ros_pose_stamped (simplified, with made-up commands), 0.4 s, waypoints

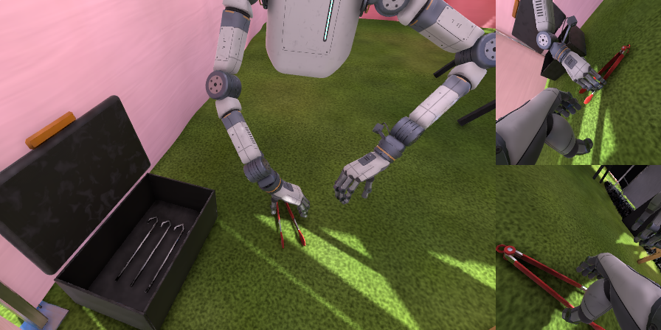R 307 30 41, 5 2 -100, -39 92 1, 73, tips 15 3 124, 21 91 125, 4 91 125, -12 92 122, -27 93 107. L 298 208 158, 25 8 -97, -35 94 -1, 57, tips 15 -10 124, 21 -83 125, 4 -83 126, -12 -83 122, -28 -85 109. Camera 905 53 760, -72 -19 -67, -26 96 1
right_pose: {position: {x: 0.3070, y: 0.0299, z: 0.0411}, orientation: {x: -0.197, y: 0.980, z: 0.008, w: 0.024}}
right_gripper: {position: 0.0729}
right_thumb: {thumb_x: 0.0149, thumb_y: 0.0027, thumb_z: 0.1244}
right_index: {index_x: 0.0210, index_y: 0.0907, index_z: 0.1254}
right_middle: {middle_x: 0.0040, middle_y: 0.0906, middle_z: 0.1252}
right_ring: {ring_x: -0.0125, ring_y: 0.0918, ring_z: 0.1220}
right_little: {little_x: -0.0275, little_y: 0.0930, little_z: 0.1075}
left_pose: {position: {x: 0.2981, y: 0.2077, z: 0.1576}, orientation: {x: -0.177, y: 0.975, z: 0.019, w: 0.130}}
left_gripper: {position: 0.0575}
left_thumb: {thumb_x: 0.0152, thumb_y: -0.0104, thumb_z: 0.1241}
left_index: {index_x: 0.0209, index_y: -0.0830, index_z: 0.1249}
left_middle: {middle_x: 0.0038, middle_y: -0.0828, middle_z: 0.1257}
left_ring: {ring_x: -0.0125, ring_y: -0.0828, ring_z: 0.1220}
left_little: {little_x: -0.0279, little_y: -0.0849, little_z: 0.1094}

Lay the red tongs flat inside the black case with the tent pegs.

right_pose: {position: {x: 0.3081, y: 0.0307, z: 0.0113}, orientation: {x: -0.203, y: 0.978, z: 0.009, w: 0.036}}
right_thumb: {thumb_x: 0.0151, thumb_y: 0.0025, thumb_z: 0.1240}
right_index: {index_x: 0.0210, index_y: 0.0909, index_z: 0.1249}
right_middle: {middle_x: 0.0040, middle_y: 0.0908, middle_z: 0.1252}
right_ring: {ring_x: -0.0125, ring_y: 0.0916, ring_z: 0.1220}
right_little: {little_x: -0.0274, little_y: 0.0931, little_z: 0.1074}
left_gripper: {position: 0.0573}
left_thumb: {thumb_x: 0.0151, thumb_y: -0.0107, thumb_z: 0.1241}
left_index: {index_x: 0.0210, index_y: -0.0828, index_z: 0.1249}
left_middle: {middle_x: 0.0038, middle_y: -0.0829, middle_z: 0.1258}
left_ring: {ring_x: -0.0125, ring_y: -0.0830, ring_z: 0.1220}
left_little: {little_x: -0.0275, little_y: -0.0846, little_z: 0.1092}
